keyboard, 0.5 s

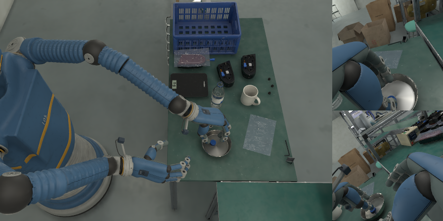R -4 1203 495, 58 47 66, 75 0 -66, 101, tips 26 11 198, 37 138 199, 7 138 199, -22 138 194. L 192 1301 607, 15 97 -21, -97 10 -24, 44, tips 26 -40 198, 41 -109 199, 11 -110 199, -18 -64 106. Camera 2124, -3 86 51, 100 4 0

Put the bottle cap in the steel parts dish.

L> a56 r74 w15 k2 l8 z12 thumb 0 2 0 index 0 -2 0 middle 0 -2 0
